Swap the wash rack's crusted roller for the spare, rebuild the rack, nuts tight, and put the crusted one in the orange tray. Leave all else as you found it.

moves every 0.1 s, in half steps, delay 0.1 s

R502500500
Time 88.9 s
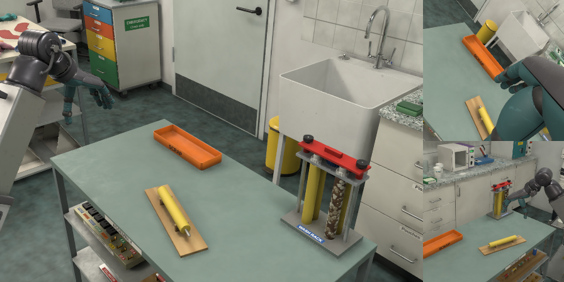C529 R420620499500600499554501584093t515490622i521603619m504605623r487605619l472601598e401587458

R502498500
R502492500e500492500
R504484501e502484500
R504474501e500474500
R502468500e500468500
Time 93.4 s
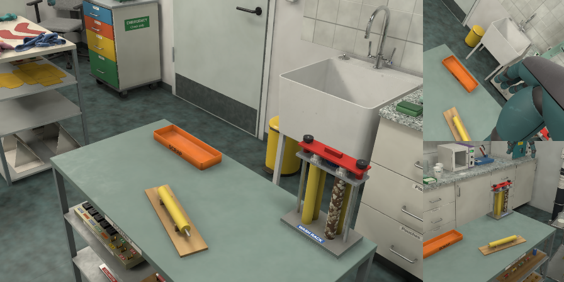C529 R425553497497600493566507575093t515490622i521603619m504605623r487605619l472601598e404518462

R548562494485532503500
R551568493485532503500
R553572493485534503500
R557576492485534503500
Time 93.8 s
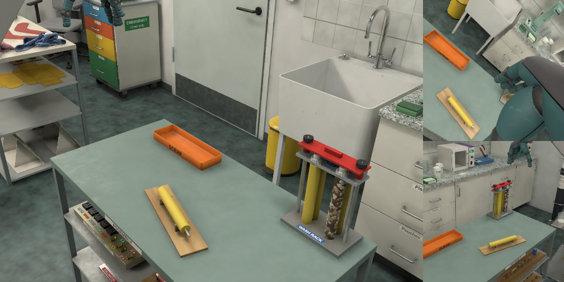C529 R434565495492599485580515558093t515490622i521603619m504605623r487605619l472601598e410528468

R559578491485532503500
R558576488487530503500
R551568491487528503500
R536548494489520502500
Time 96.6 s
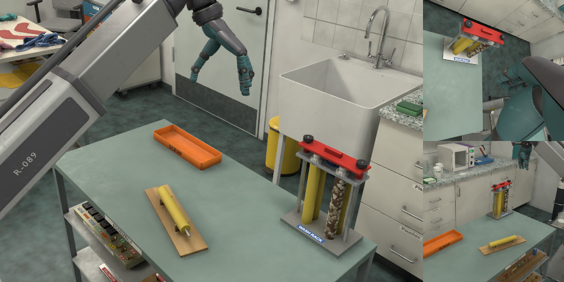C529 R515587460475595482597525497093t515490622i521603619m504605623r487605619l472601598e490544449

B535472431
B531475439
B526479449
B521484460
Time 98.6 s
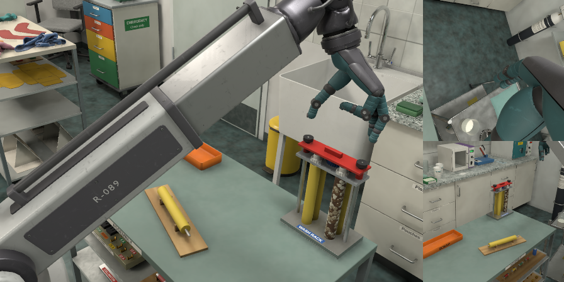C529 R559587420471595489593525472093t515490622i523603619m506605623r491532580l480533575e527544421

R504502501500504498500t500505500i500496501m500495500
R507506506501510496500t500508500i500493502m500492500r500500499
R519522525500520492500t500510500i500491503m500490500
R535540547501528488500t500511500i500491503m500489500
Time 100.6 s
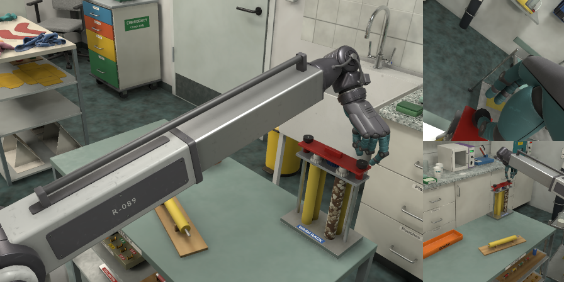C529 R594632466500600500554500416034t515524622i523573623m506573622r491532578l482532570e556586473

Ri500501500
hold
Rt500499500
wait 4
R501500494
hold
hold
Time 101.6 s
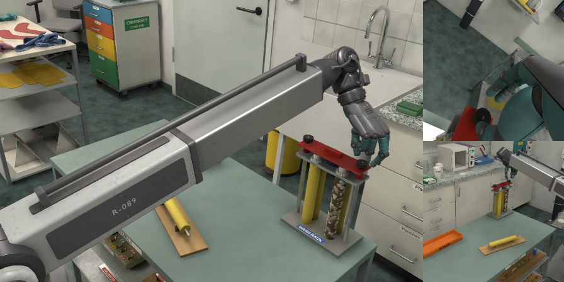C529 R594632465500600500555500416038t515521622i523574623m506574623r491531578l482532571e556586472

hold
R498506502500504502500t500502500m500499500
R495512505500508502500t500506499i500497500m500497500r500499498l501500499
R494518507500512500500t500501500i500499500m500499500r500500499l500501500
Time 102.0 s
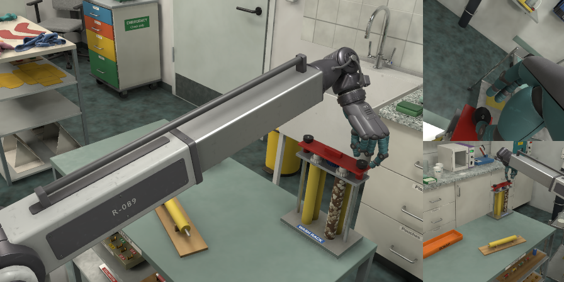C529 R593633466500600500552500415035t515523622i523573623m506573623r491531578l482532571e556587473

R495522503500512500500
R498518500500510500500
R500510498
R502504498500502500500
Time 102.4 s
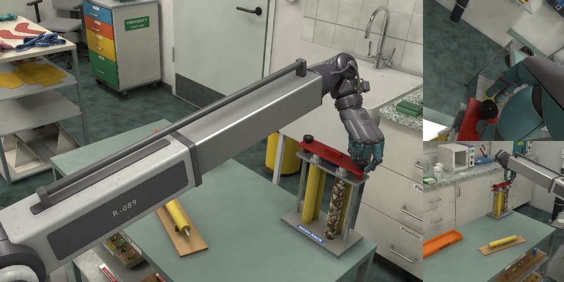C529 R592637467500600500546500411035t515523622i523573623m506573623r491532578l481533570e557590475

R502502498
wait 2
Rt500501500i500498500m500498500
Rt500505500i500495500m500495500
Rt500508500i500492500m500492500
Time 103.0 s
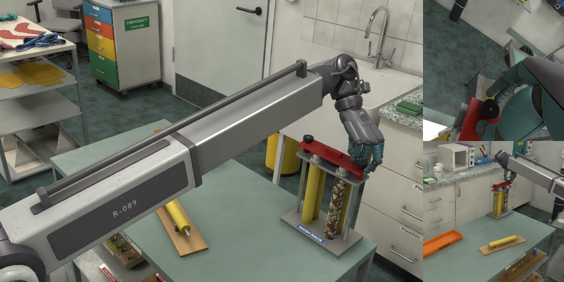C529 R593637467500600500546500411032t515524622i523571623m506571623r491532578l481533570e557591475

R503500497500498500500t500511500i500490500m500490500
Rt500504499i500498499m500498499l501500500
R501500496500498500500t501513495i499495498m500495497r500499497l501499498
Rt503525489i499490497m500490495r500499496l502499496
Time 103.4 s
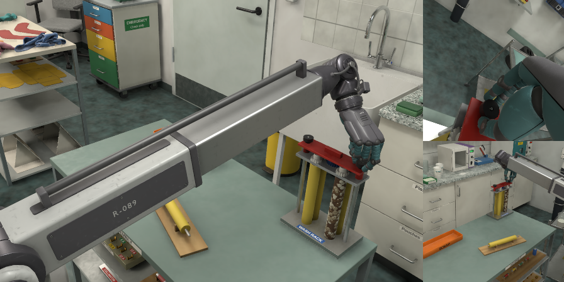C529 R593637467500600500547500412022t515528622i523565623m506566623r491532578l482532570e557591475

R503500497500498500500t504532485i498485495m499486494r500499496
R503498497500492500500t504531485i498485495m499486494r500499496l502500496
R503498497500458500500t504532484i498484495m499484493r500499496l502500496
R501498496500420500500t503532484r500499496
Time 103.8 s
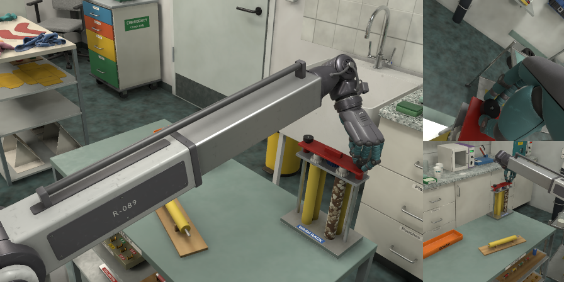C529 R593638467500600500558500419018t516531621i523563622m506564622r492530573l483531564e554591473

R501496496500400500500r500499496l501499496
R503498497500396500500r500499496l500499496
R503498497500396498500
R503496497502398498500r500499496l500500497
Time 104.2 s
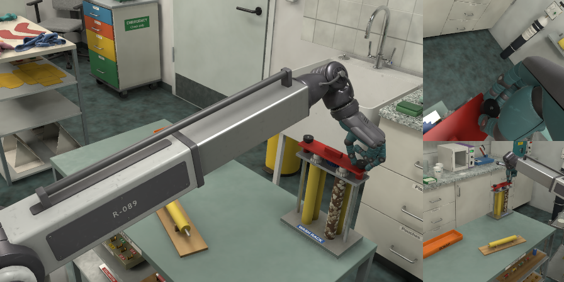C529 R592638467499600499596501471018t516531621i524563622m506564622r492529569l483530560e545591455

R503498497502398498500m500485494r500500496
R503498497500396498500
R503498497500396498500i497484495r500500497l501501499
R503498497502396500500
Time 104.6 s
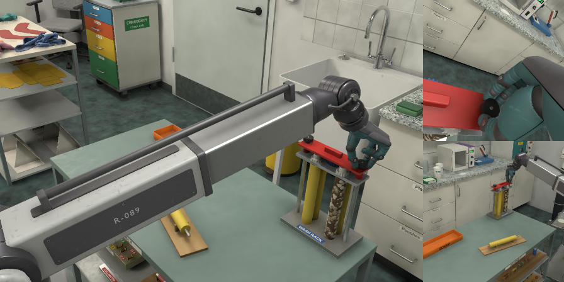C529 R592638467500600499589501545018t516531621i524563622m507565622r492529566l483531557e550591438

R503498497502398500500
R505498497502396500500
R503498497502396502500
R502498498502404502500
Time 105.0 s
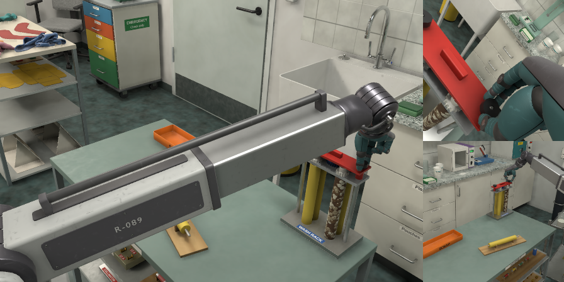C529 R592637467500600499534501594018t517531621i524564623m507565622r492528565l483531557e567591430

R502498498502438502500t501531485m498483493r500500498
R502498498
hold
R502498498500498500500
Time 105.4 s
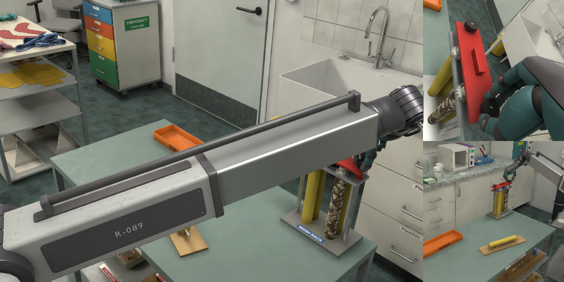C529 R592637467500600500498500600018t516531621i524564623m505564622r492528564l483531556e574591430

hold
R502498498500500500500
Rt500524490i498487496m501488495
Rt500508497i499496499m500496498r500500499
R502496498500502500500t500499500i500501500m499500500r500500501
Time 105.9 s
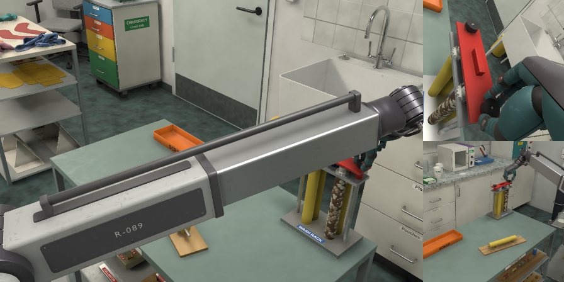C529 R592637467500600500498500600019t516531621i524564623m505565622r492528564l483531556e574591430

Rm499501500r499500500
R500496498500508500500r500500499
R500498498500544500500t500500499i500501500m500501500r500500499
R500498498500582500500t500498500i500502500m500503500
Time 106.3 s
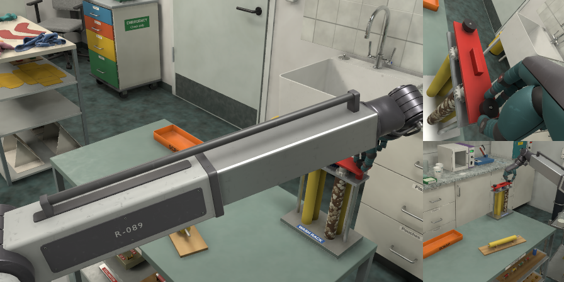C529 R593637467500600500512500599023t517529621i524567623m504566623r492528565l484531556e571590430

R498498498500600500500t499492500i500507500m500506500r500500503l500499504
R500498500500602500500t499494501i499507500m501505500r499501506l499500505
R500500500500604498500i499505500m502502500l499501510
R500500500500604498500t499500500i500501500l499501508
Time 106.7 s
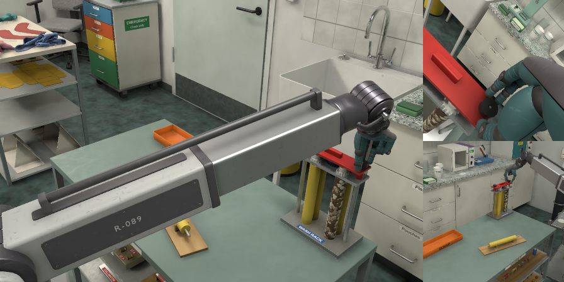C529 R593637466498600500576501565035t516523622i524574623m505572623r492529570l483531562e553590435

R500500502500602498500i500498500m501500500r500501503l500500504
R500500502498602498500r500501503l500501502
R502500502498604500500i500498500r500501503l500501502
R502500502498604500500r500501503l500501502
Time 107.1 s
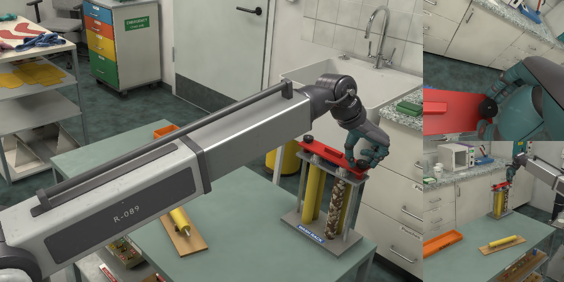C529 R592637467499600501600501495033t515523622i524572623m506572623r492530574l482532566e545590451

R502500500498604500500r500501503l500501502
R502502500498604500500l500500504
R502502500498604500500
R502500500498596502500
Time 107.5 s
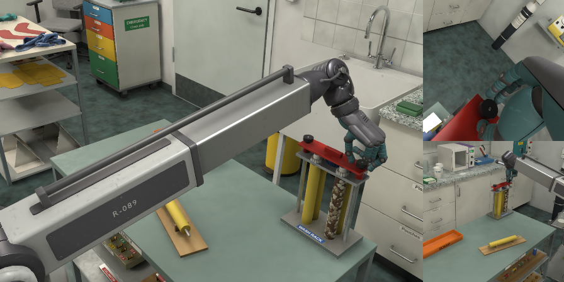C529 R592637467500600501561501421033t515523622i524571623m506572623r492531578l482532570e551590469

R502500498498562502500
hold
hold
hold
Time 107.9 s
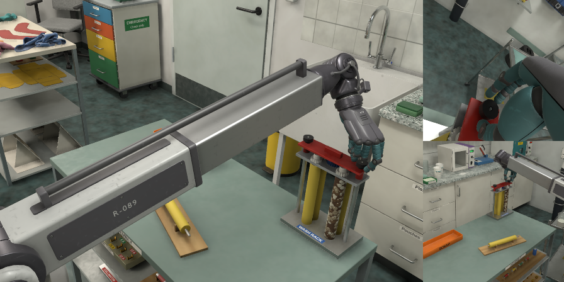C529 R592637467500600500546500411033t515523622i524571623m506572623r492531578l481532571e557590475

Ri500499500m500499500
R502502498t500504500i500495500m500495500
R503502497500498500500t500508500i500492500m500492500
R501500496500490500500t500510500i500490499m500490500
R500498498500456500500t500508500i500495500m500495500
R500498498500420500500t500501500i500499500m500499500
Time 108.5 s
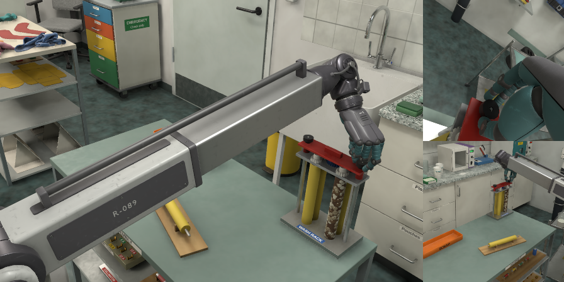C529 R593637467500600500552500415021t515528622i524564623m506565623r492531578l481532571e554590473

R500500498500402500500t500507497i499497499m500496498r500499498l501500498
R500500498500396500500t501512495i498493498m500493496r500499496l502499496
R500500498500396500500t500515495i498492498m500493497
R500498498502396498500t500513495r500499496l502499496
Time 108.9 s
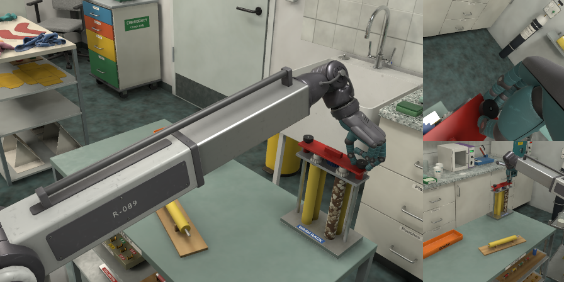C529 R593637467499600499598501479020t516529622i524564623m506564623r492531575l483531567e545591456

R500498498502396498500r500499496l502500496
R500498498502396498500t499513496m500493497r500499496l501499496
R500498498502396500500t499512496i499492498r500499496l501499496
R500498498502396500500r500499496l501499496
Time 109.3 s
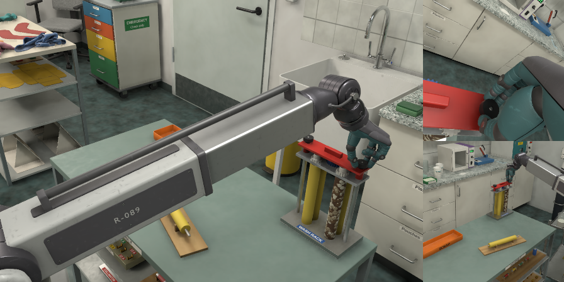C529 R592637467499600499590501544020t516530621i523564623m506565623r492530572l483530563e550591438

R503498497502396500500r500499496
R503498497502396500500m499492497r500499496
R500498498502398500500r500499496l500501499
R500498498502404502500
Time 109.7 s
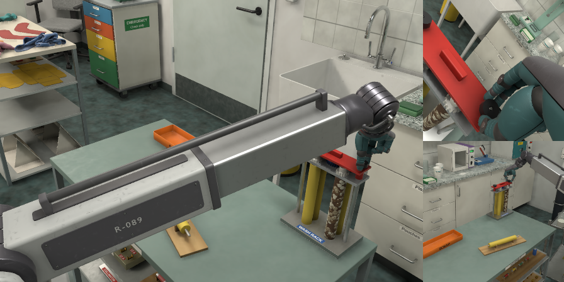C529 R592637467500600499534501594020t516530621i524564623m506565623r492528568l484530559e566590430

R502498498502438502500
R502498498r499500497l500501499
hold
hold
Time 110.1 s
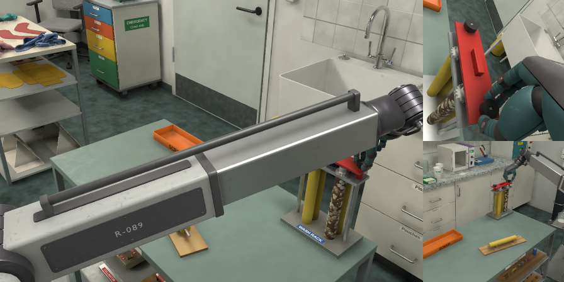C529 R592637467500600500498500600019t516530621i524564623m505564622r492528565l483531557e574590430

Rt499509497i499495499m501495498
R501496496t500503499i500498499m500498499r501500500
Rt500499500i500501500m500501500r500500501
R500498498500508500500
R500498498500544500500t500499500
R500498498500582500500t500499500i499500500m500501500
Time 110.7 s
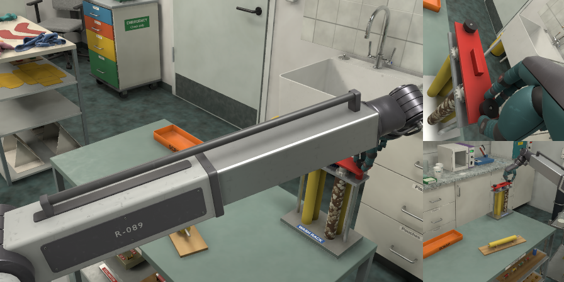C529 R593637467499600500512500599023t516528621i524567623m506566623r492528566l483531557e571590430

R498498498500600500500t500497500i500502500m500503500
R498498500500602498500t500496500i500504500m500504500
R500500500500602498500t500497500
R500500500500604498500m500502500r500500502l500500502
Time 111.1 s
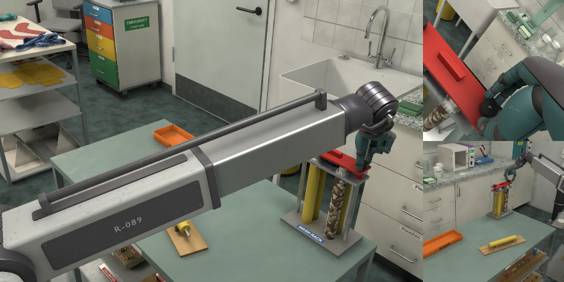C529 R592637467499600500569501572029t516525621i524569623m506569623r492528566l483531557e553590435

R500500502500604498500r500500504l500500505
R502500502498602498500t499499500m500501500r500502508l500500509
R502500502498604500500i500501500m501501500l500500505
R502500500498604500500l500501507
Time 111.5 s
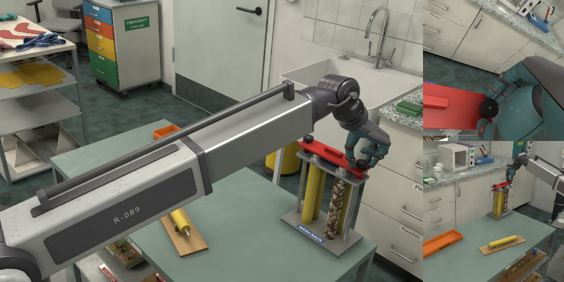C529 R592637467499600501600501495032t515524621i524571623m506571623r492529573l483531564e545590451

R502500500498604500500r499501503l500501506
R502500500498604500500r499501503l500501502
R502502500498604500500r499501503l500501502
R502502500498596502500l500501502
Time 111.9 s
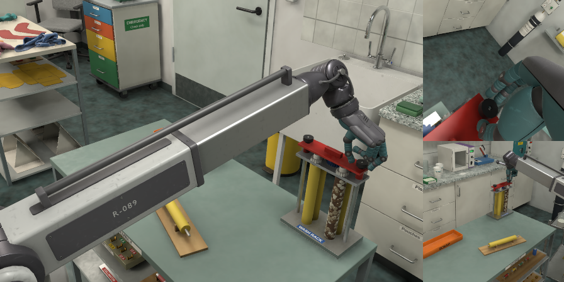C529 R592637467500600501575501434033t515524621i524572623m507571623r491531577l482532568e551590469

R502500498498562502500
R502498498498524502500
Rl500500502
R502500498
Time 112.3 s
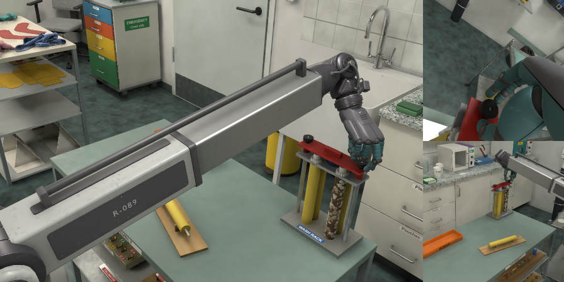C529 R592637467500600500546500411033t515524621i524572623m507571623r491531578l482532569e557590475

Rl500500501
hold
Rt500502501i500496500m500497500
R503502497t500506501i500493500m500493500
